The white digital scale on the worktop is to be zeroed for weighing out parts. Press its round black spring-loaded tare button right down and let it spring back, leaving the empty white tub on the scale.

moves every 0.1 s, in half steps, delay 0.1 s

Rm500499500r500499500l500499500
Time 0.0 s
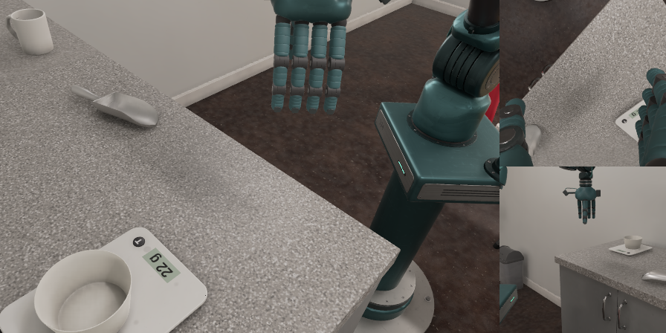C541 R523566379500600500502500400126t500424645i535574647m512574647r488574647l465574647

Rm500497500r500497500l500497500
Rm500482505r500482505l500482505
Rm500482505r500482505l500482505
Rm500482504r500482504l500482504
Rm500481503r500481503l500481503
Rm500481502r500481502l500481502
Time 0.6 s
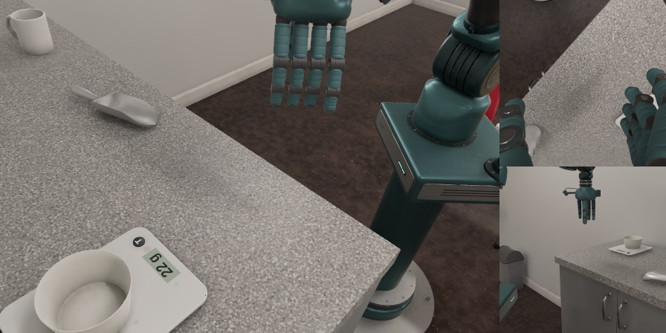C541 R523566379500600500502500400111t500424644i535574647m512553652r488553652l465553652

Rm500481500r500481500l500481500
Rm500481499r500481499l500481499
Rm500482498r500482498l500482498
Rm500482497r500482497l500482497
Rm500482496r500482496l500482496
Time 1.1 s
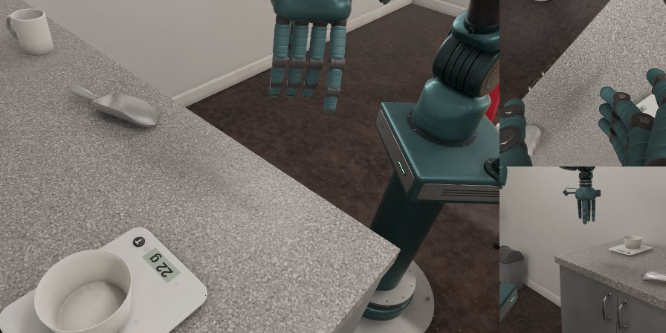C541 R523566379500600500502500400083t500423644i535574647m512525652r488525652l465525652

Rm500483495r500483495l500483495
Rm500483494r500483494l500483494
R498500499m500484493r500484493l500484493
R491498496501496503500m500484492r500484492l500484492
R480498491502492508500m500485491r500485491l500485491
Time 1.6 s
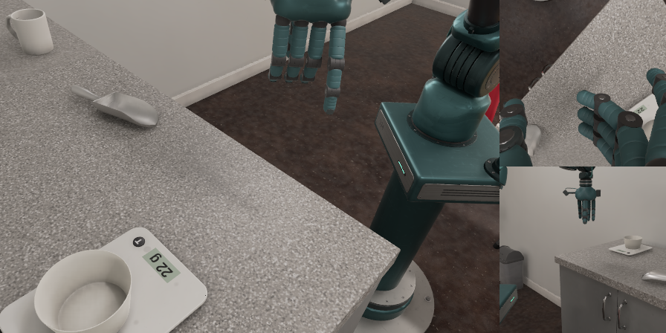C541 R523566379500600500502500400057t500423644i535574647m512499643r488499643l465499643

R462502481503484517500m500488492r500488492l500488492
R445506475503478524500m500492493r500492493l500492493
R432512468505476528500m500495494r500495494l500495494
R426520467505476528500m500497495r500497495l500497495
R419532462505474528500m500497495r500497495l500497495
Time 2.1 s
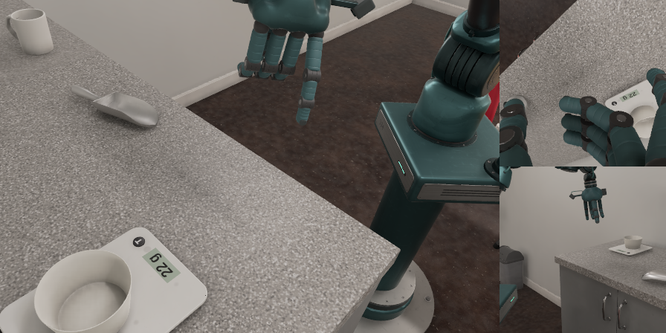C541 R510567373483599501517504402042t500423644i535574647m512484632r488484632l465484632

R417538463505474528500m500497495r500497495l500497495
R416546460505476528500m500498495r500498495l500498495
R413550460504476527500m500498495r500498495l500498495
R414556463505476525500m500498495r500498495l500498495
R414560463503478524500m500498495r500498495l500498495
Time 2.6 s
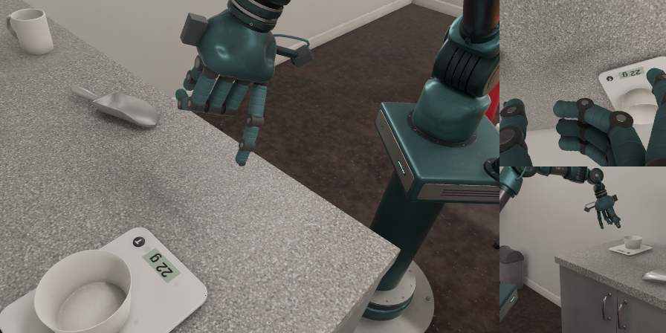C541 R489578364462592500536514408039t500423644i535574647m512480624r488480624l465480624

R415562464503480524500m500499495r500499495l500499495
R418562468501480523500m500499495r500499495l500499495
R426556474502482518500m500499495r500499495l500499495
R437550479502486516500m500499495r500499495l500499495
R456538487500490510500m500499494r500499494l500499494
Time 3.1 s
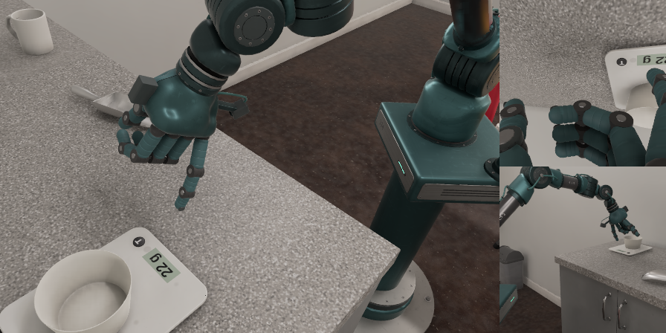C541 R469592356447585495547525415036t500423644i535574647m512478616r488478616l465478616

R473524494500494507500m500499494r500499494l500499494
R487510498m500500495r500500495l500500495
Rm500500495r500500495l500500495
Rm500500495r500500495l500500495
Rm500500495r500500495l500500495
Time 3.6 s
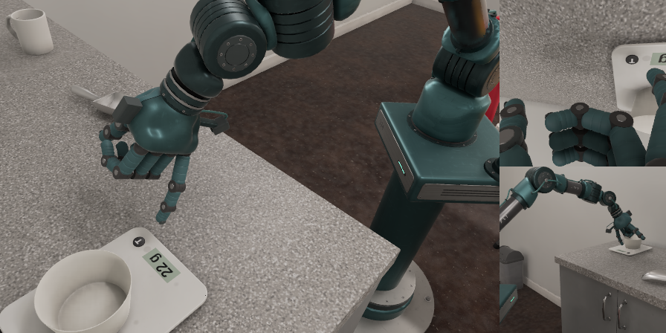C541 R464596355444582493549527417034t500424645i535574647m512477607r488477607l465477607

Rm500500495r500500495l500500495
R491506499m500501495r500501495l500501495
R478512497m500501495r500501495l500501495
R463522497m500501495r500501495l500501495
R459528496
R463534497
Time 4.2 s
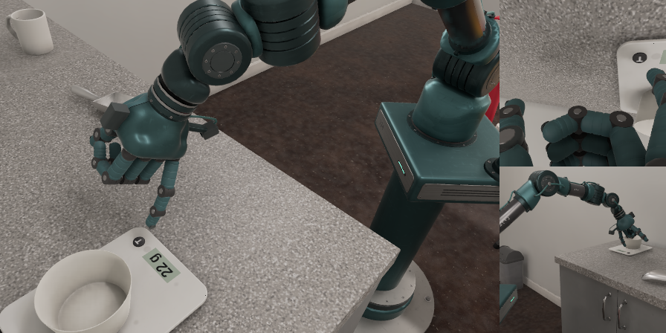C541 R459599354444582493549527417036t500424644i535574647m512478598r488478598l465478598

R475532498
R487528498
R496526499
R498522499
R500518500
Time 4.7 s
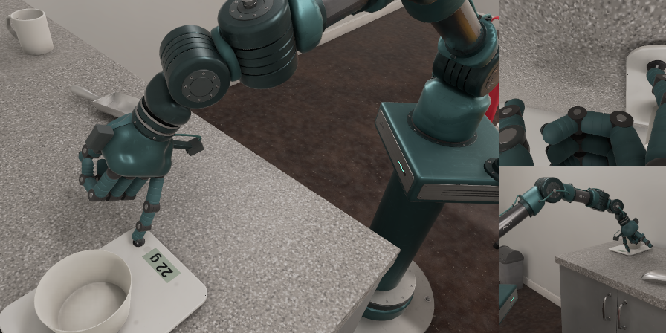C541 R454607354444582493549527417037t500424644i535574647m512479597r488479597l465479597

R500514500
R500514500
R501504498
R501488498
R507470500
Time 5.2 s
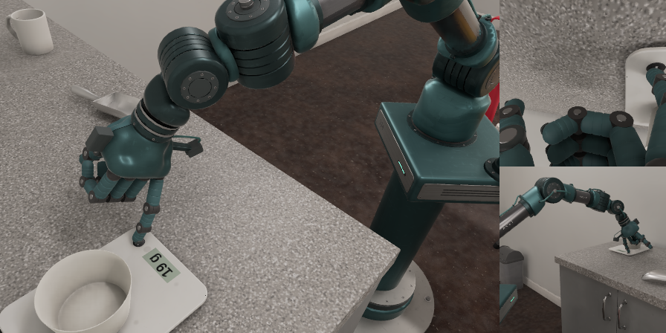C541 R454607354445583492549525417037t500424644i535573647m512479597r488479597l465479597

R516452501
R518458502
R509478501
hold
hold
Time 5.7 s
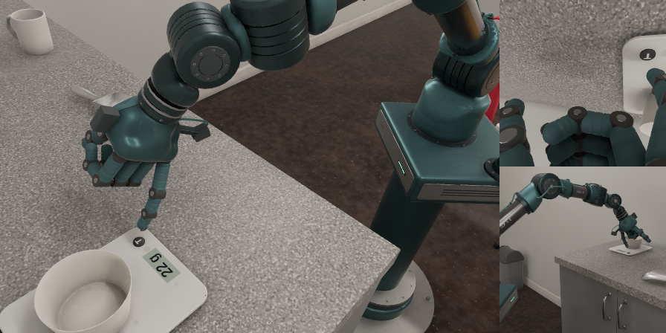C541 R457599354444582493549527417037t500424644i535574647m512479597r488479597l465479597

R504498501t500501500i500497500m500501505r500501505l500501505
R524482504t500513501i500483500m500543545r500543545l500543545
R547464505t500510500i500487500m500572549r500572549l500572549
R565448508t500503499i500496499m500572536r500572536l500572536
R575442507t500498499i500507499m500551510r500551510l500551510
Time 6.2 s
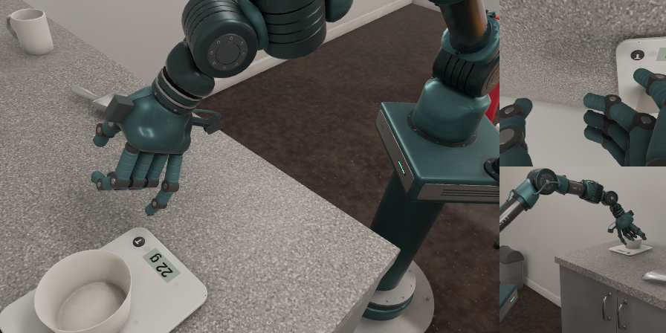C541 R461596355443582493549527417058t500432645i535560647m512508638r488508638l465508638

R572444508t500494499i500510500m500535499r500535499l500535499
R560454507t500493500m500521499r500521499l500521499
R543468505i500506500
R527480504i500504500m500507499r500507499l500507499
R515490503
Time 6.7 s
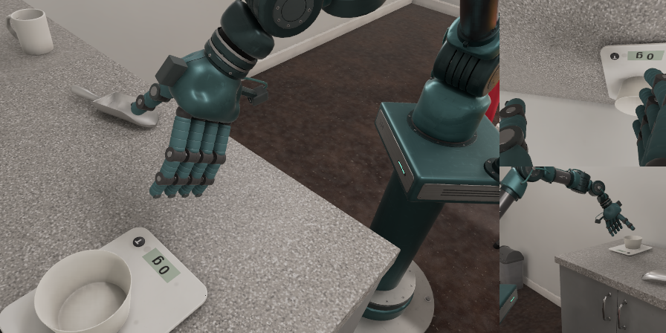C541 R477583357443582493549527417126t500424645i535572647m512571647r488571647l465571647

hold
hold
hold
hold
hold
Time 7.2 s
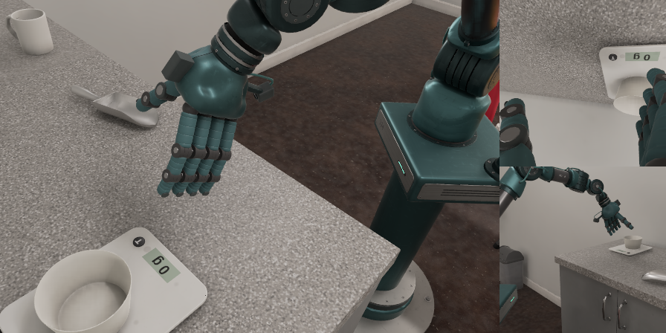C541 R479583357444582493549527417126t500424645i535574647m512574647r488574647l465574647

hold
hold
hold
hold
hold
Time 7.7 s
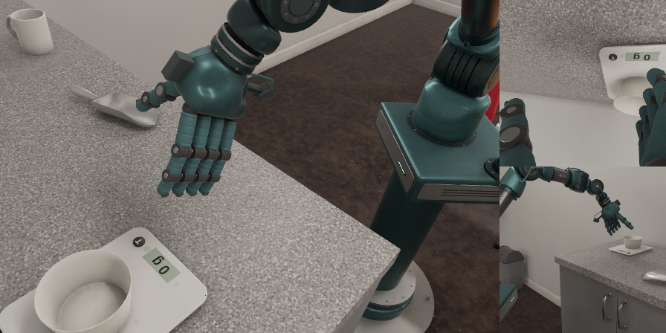C541 R479583357444582493549527417126t500424645i535574647m512574647r488574647l465574647

done
